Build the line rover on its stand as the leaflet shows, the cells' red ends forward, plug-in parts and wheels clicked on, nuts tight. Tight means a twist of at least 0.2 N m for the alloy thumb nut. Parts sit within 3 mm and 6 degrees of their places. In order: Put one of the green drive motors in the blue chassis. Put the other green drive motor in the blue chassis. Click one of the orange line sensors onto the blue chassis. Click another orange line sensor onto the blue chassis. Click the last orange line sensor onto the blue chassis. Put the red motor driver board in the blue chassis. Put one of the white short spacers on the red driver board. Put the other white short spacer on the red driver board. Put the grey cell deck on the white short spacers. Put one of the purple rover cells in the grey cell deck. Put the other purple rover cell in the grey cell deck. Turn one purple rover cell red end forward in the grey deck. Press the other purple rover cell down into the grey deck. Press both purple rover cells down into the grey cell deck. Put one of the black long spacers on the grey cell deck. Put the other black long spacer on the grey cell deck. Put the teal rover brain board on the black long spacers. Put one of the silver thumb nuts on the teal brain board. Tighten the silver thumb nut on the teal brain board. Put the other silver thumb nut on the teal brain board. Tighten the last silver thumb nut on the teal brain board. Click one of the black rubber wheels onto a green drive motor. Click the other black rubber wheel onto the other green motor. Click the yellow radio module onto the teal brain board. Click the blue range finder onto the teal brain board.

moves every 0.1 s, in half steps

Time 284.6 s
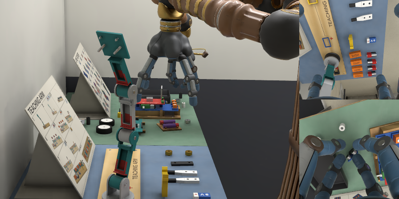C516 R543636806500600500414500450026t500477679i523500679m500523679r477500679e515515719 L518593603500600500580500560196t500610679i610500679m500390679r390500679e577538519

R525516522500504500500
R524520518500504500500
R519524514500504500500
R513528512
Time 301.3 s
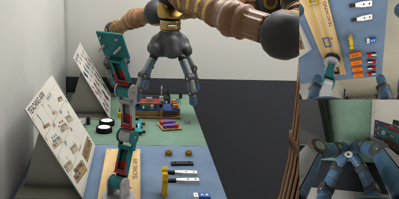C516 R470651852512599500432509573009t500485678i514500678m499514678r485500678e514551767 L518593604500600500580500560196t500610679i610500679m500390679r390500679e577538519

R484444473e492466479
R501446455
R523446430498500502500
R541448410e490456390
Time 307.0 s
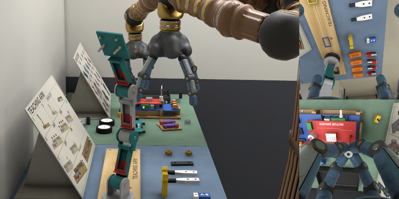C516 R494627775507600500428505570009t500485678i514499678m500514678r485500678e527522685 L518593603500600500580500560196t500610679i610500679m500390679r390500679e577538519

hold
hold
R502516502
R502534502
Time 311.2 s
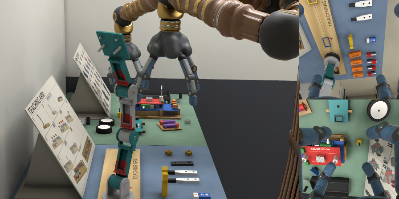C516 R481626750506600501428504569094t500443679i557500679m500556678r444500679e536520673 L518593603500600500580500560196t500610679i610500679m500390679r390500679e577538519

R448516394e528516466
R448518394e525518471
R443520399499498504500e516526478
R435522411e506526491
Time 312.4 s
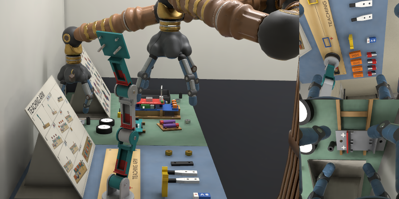C516 R431645732502600500425501566096t500442679i558500679m500558678r442500679e523542692 L518593604500600500580500560196t500610679i610500679m500390679r390500679e577538519

R486514511
R497502507499500504500
hold
hold
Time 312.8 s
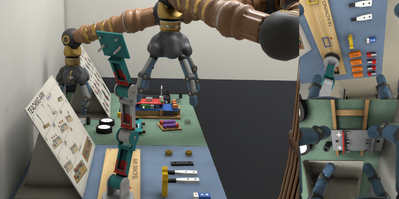C516 R430646733500600500425500566096t500442679i558500679m500558678r442500679e522544694 L518593603500600500580500560196t500610679i610500679m500390679r390500679e577538519

hold
hold
R495514503
R486530503e488522533
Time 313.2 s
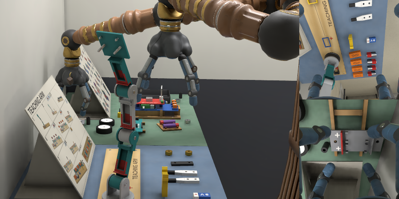C516 R429648733500600500425500566096t500442679i558500679m500558678r442500679e522545695 L518593603500600500580500560196t500610679i610500679m500390679r390500679e576538519

R482540504
R480540502
R484538503
R488528502
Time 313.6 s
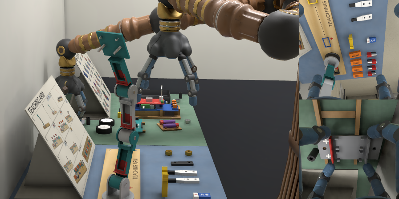C516 R424657734501600500425500566096t500442679i558500679m500558678r442500679e519552703 L518593603500600500580500560196t500610679i610500679m500390679r390500679e577538519

R492522502
R494516501
R498508502
hold
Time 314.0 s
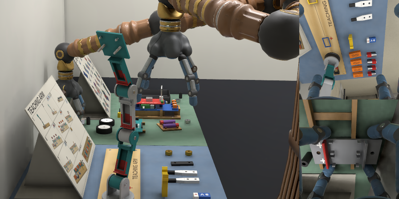C516 R423660734500600500425500566096t500442679i558500679m500558678r442500679e518555707 L518593603500600500580500560196t500610679i610500679m500390679r390500679e577538519

R502498502
Rt500502500i497500500m500498500r502500500
Rt500508500i491500500m500492500r508500500
Rt500501500i498500500m500499500r501500500
Rt500504499i494500498m500494499r506500499
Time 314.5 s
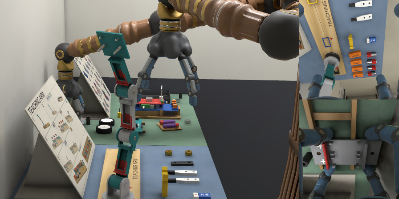C516 R423660734500600500425500566089t500446679i554500679m499554678r446500679e518555706 L518593603500600500580500560196t500610679i610500679m500390679r390500679e577538519

Rt500507498i489500497m501489498r511500497
Rt500511497i485500496m501485496r516500496
Rm501487497
Rt500508498i488503497r512498497
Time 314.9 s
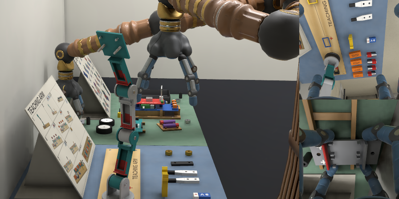C516 R423660734500600500425500566078t500450677i548496677m498548677r450503678e518555706 L518593603500600500580500560196t500610679i610500679m500390679r390500679e577538519

Ri490506497r511495497
Rm504491498r511494497
Rr511493497
hold
Ri491507498m505491498
hold
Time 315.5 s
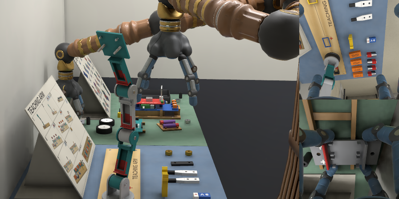C516 R423660734500600500425500566079t500450678i548497677m497549678r450502678e518555706 L518593603500600500580500560196t500610679i610500679m500390679r390500679e577538519

R504496501m506490497r512492496
hold
R502496502i490508497r511491497
hold
Ri490509497m507491497r511490497
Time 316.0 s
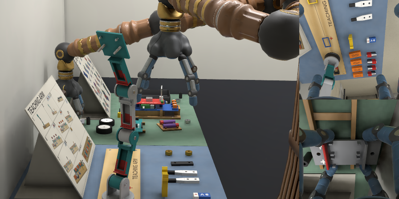C516 R423660734500600500425500566079t500450678i549498678m497549678r450502678e518555706 L518593603500600500580500560196t500610679i610500679m500390679r390500679e577538519

R507490503
R515476501
R520464500
R523460502i490509497m508490497e504472479
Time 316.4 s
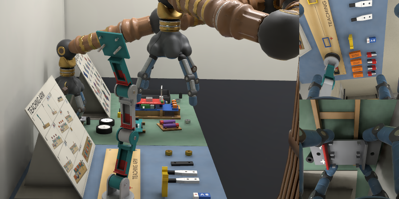C516 R425656734500600500425500566079t500450678i549498678m497549677r450502678e519552701 L518593603500600500580500560196t500610679i610500679m500390679r390500679e577538519

R524462499
R530462496
R546460487i490510497m509490497
R569456476e537462429
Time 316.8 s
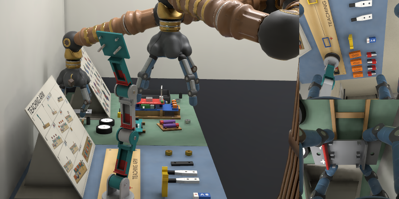C516 R432648732499600499425500566079t500450678i549498678m497549677r450502678e523544691 L518593603500600500580500560196t500610679i610500679m500390679r390500679e577538519

R588454462500502500500e550452414 Le498502500
R603454453e563452410
R612456459502502498500m510490497e568456415
R616458479e567458427
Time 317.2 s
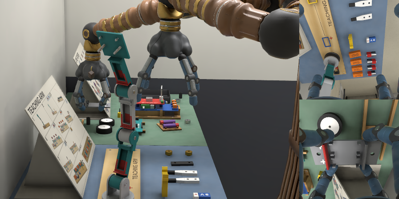C516 R453638722498600499426499567079t500450678i549498678m497549677r450502678e537531670 L518593603500600500580500560196t500610679i610500679m500390679r390500679e577537519

R612464510501502496500e551462451
R601462547e533460473
R589468578499502496500e509466496
R577474599e485480517
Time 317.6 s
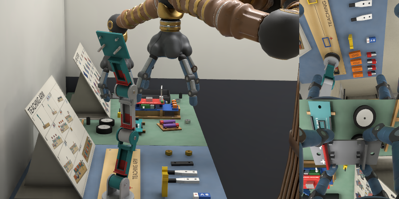C516 R476630730498600500427499568079t500450678i549498678m498549677r450502678e546522662 L518593603500600500580500560196t500610679i610500679m500390679r390500679e576537519

R569476609501502496500e475482528
R567476611502502498500e468482535
R567476609e465490538
R567476609e460494545
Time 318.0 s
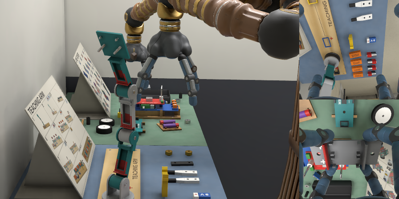C516 R491625753499600499427499569079t500450678i549498678m498549677r450502678e540517669 L518593603500600500580500560196t500610679i610500679m500390679r390500679e576537519

R564482605502502498500e459494549
R558490596e459498551
R546500574
R530514547
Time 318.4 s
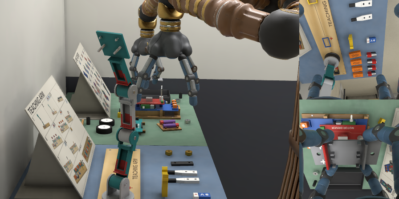C516 R503623773499600500428500569079t500450678i549498678m498549677r450502678e532516680 L518593604500600500580500560196t500610679i610500679m500390679r390500679e577537519

R515516524500502500500
R506508509
hold
hold
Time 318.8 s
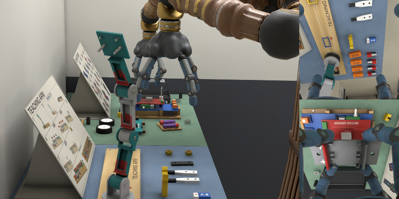C516 R505625775499600499428500570079t500450678i549498678m498549677r450502678e530518682 L518593603500600500580500560196t500610679i610500679m500390679r390500679e577537519

hold
hold
hold
R502502502
hold
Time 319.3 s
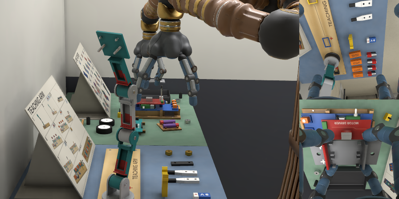C516 R505625776499600500428500570079t500450678i549498678m498549677r450502678e530518682 L518593603500600500580500560196t500610679i610500679m500390679r390500679e577537519

hold
R503498504
hold
R502500502
R502504500502500500500
R504508497
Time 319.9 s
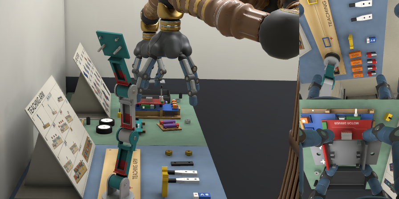C516 R505626775500600501428499570079t500450678i549498678m498549677r450502678e530518682 L518593603500600500580500560196t500610679i610500679m500390679r390500679e577537519

R504510499
R504510501
R502510502
R502508502
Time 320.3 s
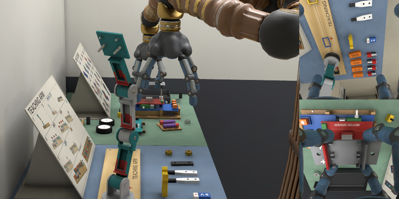C516 R506629775500600501428499570079t500450678i549498678m498549677r450502678e530520681 L518593603500600500580500560196t500610679i610500679m500390679r390500679e577537519

R502508502
R502510502
R502510502
R503508504e497502505
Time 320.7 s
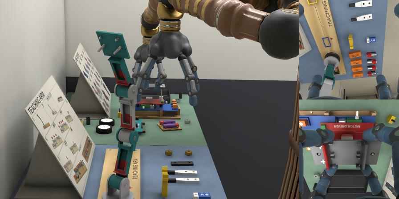C516 R506631775500600501428499570079t500450678i549498678m498549677r450502678e530522681 L518593603500600500580500560196t500610679i610500679m500390679r390500679e577537519

hold
hold
hold
R502516502
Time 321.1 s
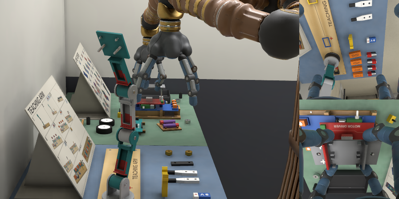C516 R506631775500600501428499570079t500450678i549498678m498549677r450502678e530521682 L518593603500600500580500560196t500610679i610500679m500390679r390500679e577537519

R502532502
R500538502
R500538500t499509498i490496497m505491498r511496497
R502528500i493493499m495492499r509505498
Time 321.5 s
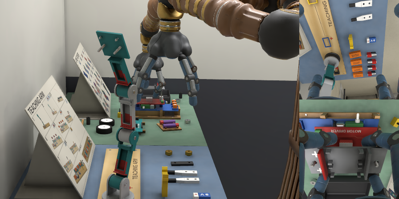C516 R505640775500600501428500570060t500459676i537504675m506539675r462493675e529527682 L518593603500600500580500560196t500610679i610500679m500390679r390500679e577537519

R504518501t500505499i494494499m493493499r507507499e498510500
R503508504t500493503i511498504m495509504r490505504e498500500
Rt500491504
Rt500491504i511500504m500511504
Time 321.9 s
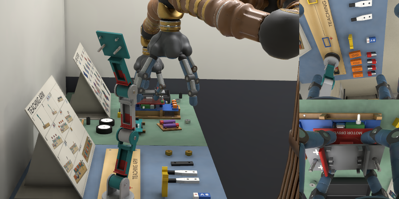C516 R506642775500600501428499570071t500453679i545500678m500544678r456500678e528528683 L518593603500600500580500560196t500610679i610500679m500390679r390500679e577537519

Rt500497501m500504501
Rt500501500
hold
Rt500496500i505500500m500505500r494500501
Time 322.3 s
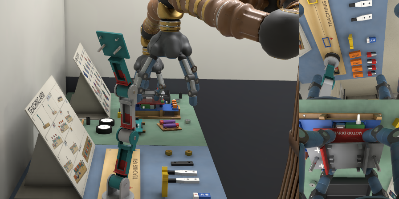C516 R506642775500600501428499570075t500452679i547500679m500547679r453500678e528528683 L518593603500600500580500560196t500610679i610500679m500390679r390500679e577537519

Rt500489500i511500500m500511500r489500501
Rt500488499i511500500m500511500r489500500
Rt500493500
Rt500499500
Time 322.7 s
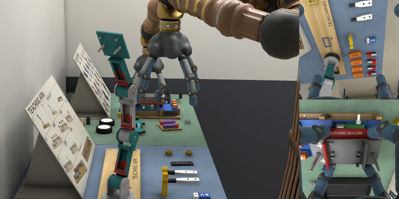C516 R506641775500600501428499570098t500441679i558500679m500558679r442500679e528528683 L518593603500600500580500560196t500610679i610500679m500390679r390500679e577537519

hold
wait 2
R502480502
R502458502
R504434501500502500500e511458492
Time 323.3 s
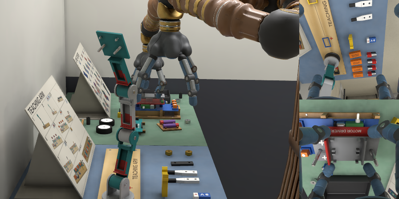C516 R505637775499600501428499570097t500441679i559500679m500558679r442500679e529525682 L518593603500600500580500560196t500610679i610500679m500390679r390500679e577537519

R507422496500504500500e516446489
R513428481500514502500
R521446463500524502500
R532472445498534502500
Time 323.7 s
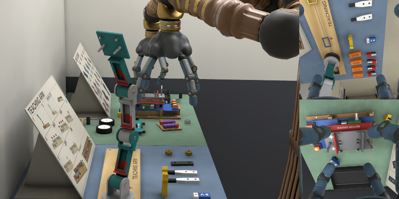C516 R508622770498600501436498577097t500441679i559500679m500559679r442500679e535515676 L518593603500600500580500560196t500610679i610500679m500390679r390500679e577537519

R538498435498542502500
R532526447498536500500e537504460
R521544463498524500500e520516476
R511546484498512500500e504526489
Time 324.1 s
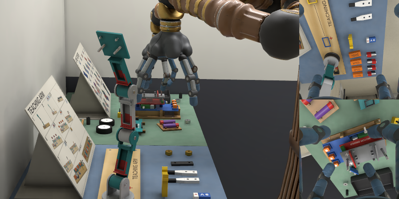C516 R514626758497600501458498591097t500441679i559500679m500559679r442500679e543515666 L518593603500600500580500560196t500610679i610500679m500390679r390500679e576537519

R505538497e497526495
R504522501e495514503
hold
hold
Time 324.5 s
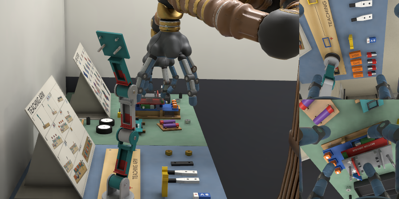C516 R514632757497600501459498591097t500441679i559500679m500559679r442500679e543518666 L518593604500600500580500560196t500610679i610500679m500390679r390500679e576537519

R502498500
Rr499500500
Rt500492502i512500502m500507502r486500503
Rt500481504i537500502m500524504r464500503
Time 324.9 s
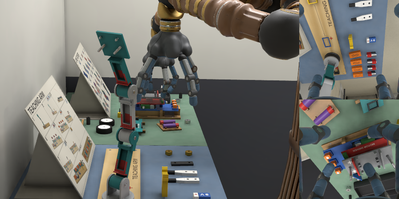C516 R514632757497600501459498591100t500440680i561500680m500560679r439500680e543518666 L518593603500600500580500560196t500610679i610500679m500390679r390500679e576537519

Rt500464502i564500492m500538502r435500491
Rt500460498i573500477m500538498r436500483
Rt500473497i548500479m500529496r450500478
Rt500485497i523500486r477500486
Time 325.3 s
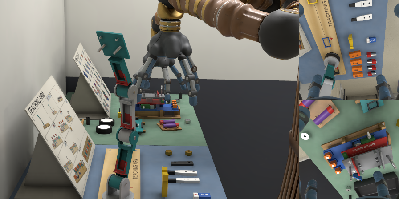C516 R514632757497600501459498591186t500396681i637500665m500602681r366500667e543518666 L518593603500600500580500560196t500610679i610500679m500390679r390500679e576537519

Rt500492498i509500493r488500490
hold
Rt500499500
R504496499500502500500t500511500m500495499
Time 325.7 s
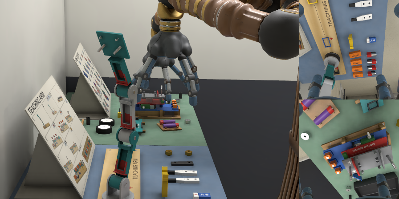C516 R514632757497600501459498591195t500389679i645500658m500609679r355500658e543518666 L518593603500600500580500560196t500610679i610500679m500390679r390500679e576537519

R509490492t500514500m500489499
R511490485500502502500t500511500m500489500
R514496481500504502500t500507500m500489500
R516502478t500505500m500488500
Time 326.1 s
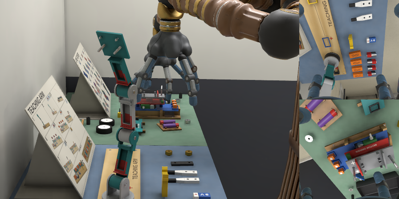C516 R516630754496600501461498592173t500404679i645500659m500597679r354500657e546516663 L518593603500600500580500560196t500610679i610500679m500390679r390500679e576537519

R514504479498502502500t500505500m500488500
R514506479498504502500t500506500m500488500
R514508479500504500500t500507500m500488500
R514508477500504500500t500507500m500488500
